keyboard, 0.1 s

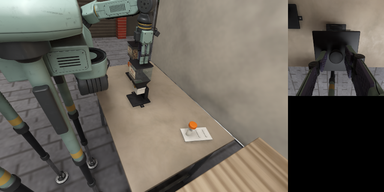R 19 310 672, 0 100 0, 46 0 -89, 39. Base. Camera 608, 7 65 76, 99 -10 0

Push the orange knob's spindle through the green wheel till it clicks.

> r12
